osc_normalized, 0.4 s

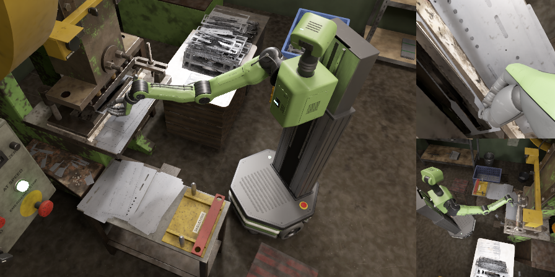R 747 -449 827, 86 -46 -22, -21 5 -98, 0, tips 15 42 123, 17 52 125, 4 52 125, -12 47 120. Base. Camera 795 702 1978, -27 -54 -79, -90 43 1

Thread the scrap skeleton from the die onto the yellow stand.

[-0.156, 0.098, 0.141, -0.079, 0.058, 0.073, 1.00, -0.004, -0.006, 0.000, -0.003, -0.006, -0.006, 0.000, 0.000, 0.000, -0.001, -0.004, 0.001, 0.000, 0.000, 0.000]
